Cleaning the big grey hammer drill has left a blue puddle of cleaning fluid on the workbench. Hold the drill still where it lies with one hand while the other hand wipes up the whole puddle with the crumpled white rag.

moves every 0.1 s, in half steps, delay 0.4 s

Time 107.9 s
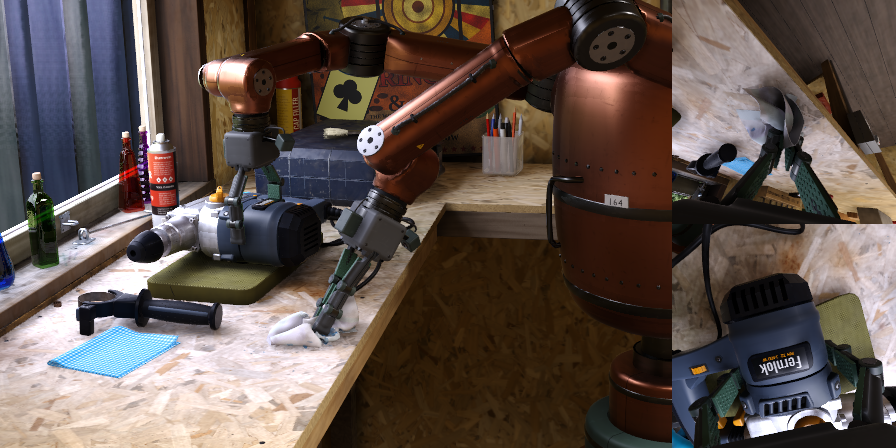C515 R462623721501600502455502411121e513550790 L491636640449584480536500407004e589529626

L451442401499490502500
L444470392499488504500
L444488392499488504500
L451494403498488506500
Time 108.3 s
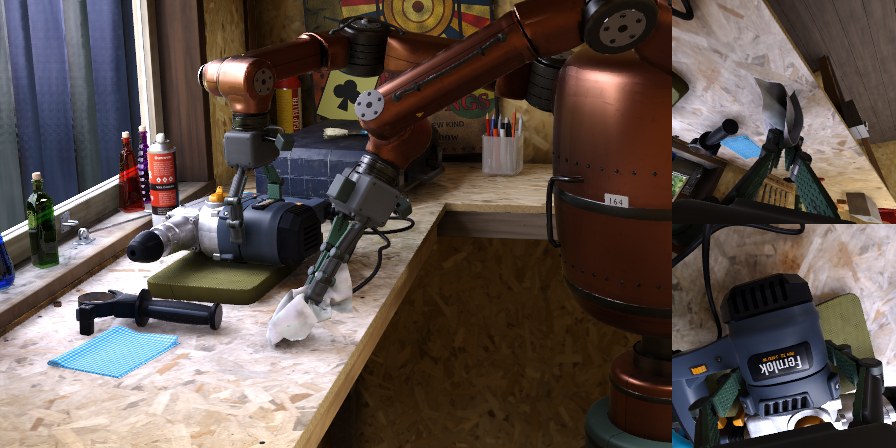C515 R462623721501600502455502411121e513550790 L488621634450583477541500409004e593523625

L462498418498490506500
L475498445499492504500
L486498471
L497496490
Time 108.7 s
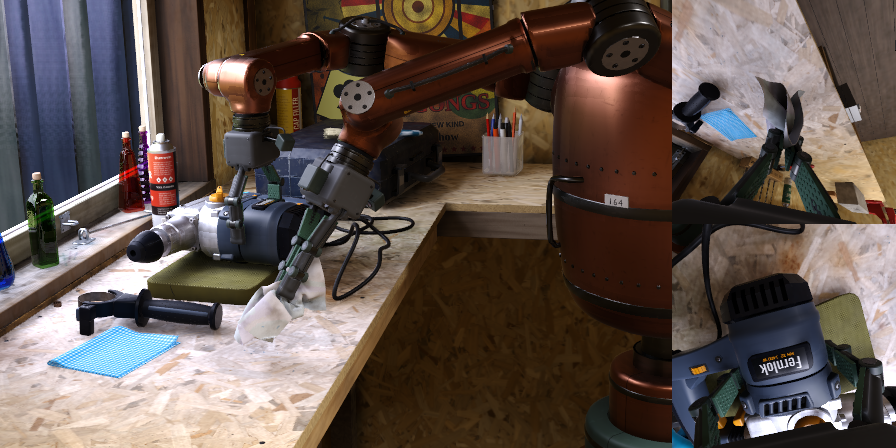C515 R462623721501600502455502411121e513550790 L478615616451583473548500412004e592530619

hold
L504498500499500502500
hold
hold
